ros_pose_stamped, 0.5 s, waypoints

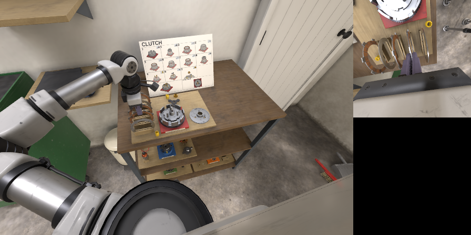R 683 14 126, 0 0 -100, -100 4 0, 4. Camera 243 -22 582, 61 -18 -77, -29 -96 0
pose: {position: {x: 0.6833, y: 0.0138, z: 0.1258}, orientation: {x: 0.692, y: -0.722, z: 0.001, w: 0.003}}
gripper: {position: 0.0037}

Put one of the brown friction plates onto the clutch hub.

pose: {position: {x: 0.6832, y: 0.0140, z: 0.1559}, orientation: {x: 0.692, y: -0.722, z: 0.001, w: 0.003}}
gripper: {position: 0.0005}
